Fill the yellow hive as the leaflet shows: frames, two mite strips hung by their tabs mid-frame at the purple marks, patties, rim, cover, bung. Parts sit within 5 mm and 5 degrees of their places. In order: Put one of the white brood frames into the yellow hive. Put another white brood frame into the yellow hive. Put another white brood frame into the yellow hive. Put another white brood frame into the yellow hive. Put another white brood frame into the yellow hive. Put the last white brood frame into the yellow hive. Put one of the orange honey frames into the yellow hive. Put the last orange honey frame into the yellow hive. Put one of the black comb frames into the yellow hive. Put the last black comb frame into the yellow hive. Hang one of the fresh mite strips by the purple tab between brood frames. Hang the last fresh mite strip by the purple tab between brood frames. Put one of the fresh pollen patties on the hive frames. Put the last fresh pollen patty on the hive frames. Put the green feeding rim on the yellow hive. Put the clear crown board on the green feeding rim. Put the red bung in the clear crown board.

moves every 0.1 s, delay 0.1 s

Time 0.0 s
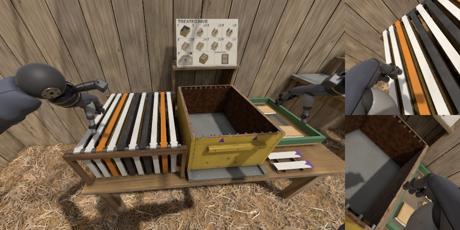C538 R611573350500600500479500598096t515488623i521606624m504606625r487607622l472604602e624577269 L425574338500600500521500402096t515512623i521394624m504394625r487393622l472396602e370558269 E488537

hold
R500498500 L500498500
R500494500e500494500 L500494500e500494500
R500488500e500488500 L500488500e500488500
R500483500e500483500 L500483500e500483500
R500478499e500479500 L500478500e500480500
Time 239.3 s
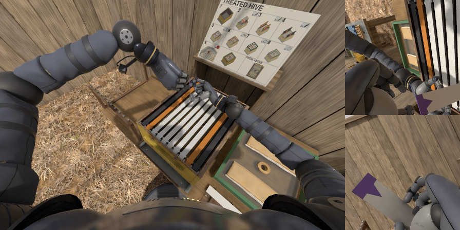C555 R513603359403522508499461592021t517522607i517571608m506545564r490542557l478541552e605604268 L502576343564555554463461584013t515473624i515433625m507456574r490459566l479460560e395555307 E500554

R499499499506487490500 L496501492509509505500
R498498498506486490500 L496502493509508505500
R497498498506486490500e499488517 L496503493508508505500
R497498499506487491500 L496503493508508505500
R496499498506487491500 L496503493509508505500
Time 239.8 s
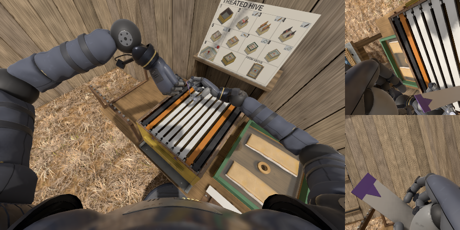C555 R512603358409540488469454583021t517521607i517570608m506545564r490542557l478541552e606596277 L500577339567553552481444581013t515473624i515433625m507456574r490459566l479460560e395553307 E500554

R496498498506487490500 L497503494509508505500
R495497498506487490500 L497504494509508505500e499493500
R495497498506487490500 L497505494509508505500
R494497498507487491500 L497505495508508505500
R494497498507487491500 L497506495508509506500
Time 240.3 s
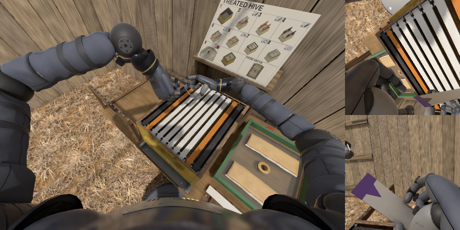C555 R511603356422557473442453566021t517521607i517570608m506545564r490542557l478541552e603589286 L498579336570550551498430572013t515473624i515433625m507456574r490459566l479460560e394550306 E500554

R494497498506487490500 L497506495509509506500
R493497497506487490500 L497505495509508505500
R493497497506487490500 L497505494509508505500
R493497497506487491500 L497505495509508505500
R493497497506487491500 L497506495508508505500
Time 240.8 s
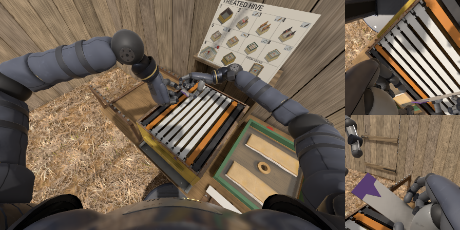C555 R508602354442573464420459544021t517521607i517570608m506545564r490542557l478541552e598583296 L497582333573549548516420558013t515473624i515433625m507456574r490459566l479460560e394549306 E500554

R493497497506487490500 L497506495508508505500
R493497497506488491500 L497505495508508505500
R494497497506489492500 L497504495508507504500
R496498498504491494500 L498503496506505503500
R497499499502494496500 L499502498503503502500
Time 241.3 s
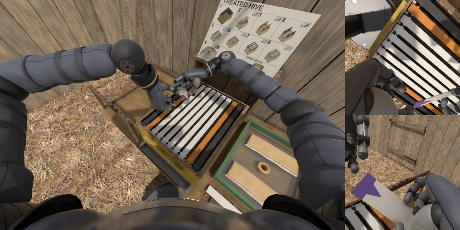C555 R505601353463584461407469521021t517521607i517570608m506545564r490542557l478541552e591576304 L495585330575548545530414542013t515473624i515433625m507456574r490459566l479460560e393549306 E500554

R499500499501497498500
L501500500501501501500
hold
L500500499500500500500
L500500500t500497501i500504500
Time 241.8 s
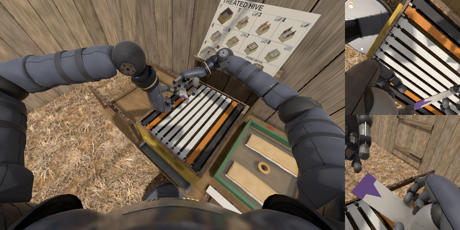C555 R505601352467586461406471517021t517521607i517570608m506545564r490542557l478541552e588574306 L495585330575549544533414539013t515473624i515433625m507456574r490459566l479460560e393548306 E500554

L502500502498500500500t500498500i500504499
L505501503497500501500t501490498i501510498m500500498r500500498l500500498
L508502505496500501500t500497499i500503499m499500500r500501500l500501500
L510503507495499501500t501491498i501508498m500500498r500500499l500500499
L511504507496499501500t500501500i500499500m500500501r500500501l500500501
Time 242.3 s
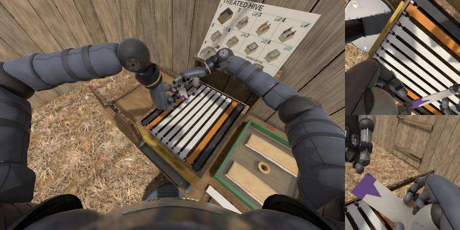C555 R505601352467586461406471517021t517521607i517570608m506545564r490542557l478541552e588574306 L498586332575552542533417544002t515466623i516441624m506456573r490460565l479461559e396548307 E500554

L510506506498500501500t501495499i501505499m500500499r500500499l500500499e511499506
L509506504t499506502i499494502m500500502r500500501l500500501
L508505504i499494502
L506505503
Rt499504498i500495499 L505504503
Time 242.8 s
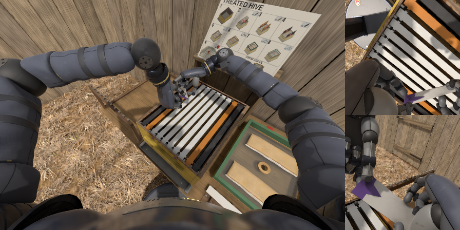C555 R505601352466586461406471517021t517521607i517570608m506545564r490542557l478541552e588574306 L503589335574554540534418546006t515468624i516438625m506456574r490460566l479461559e401549310 E500554

Lt500501500
hold
hold
Lt500495500i500505500
hold
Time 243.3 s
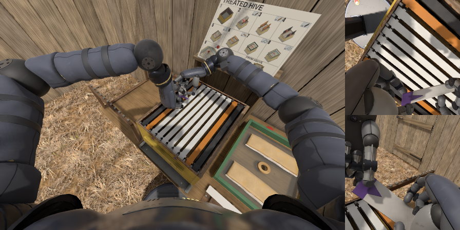C555 R505601352466586461406471517021t516522607i517571608m506545564r490542557l478541552e589574306 L504590335574554540534418546007t515469624i516437625m506456575r490460566l479461560e403549311 E500554

Lt500495500i500505500
Lt500495500i501505500
Lt500495500i501505500
Lt500495500i501506500
Lt500495500
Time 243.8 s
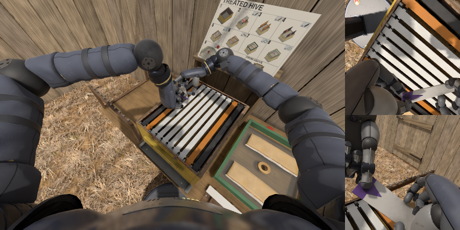C555 R505601352466586461406471517021t516522607i517571608m506545564r490542557l478541552e588574306 L504590335574554540534418546000t515461625i517446626m506456575r490460566l479461560e403549311 E500554

Lt501493497i501508497m500500499r500500499l500500499
Lt502485493i503515493m500500497r500500497l500500497
Lt503479491i504520490l501500497
Lt502480491m500500497r500500497
Rt500501499i501497499 Lm500500497r500500497l501499498
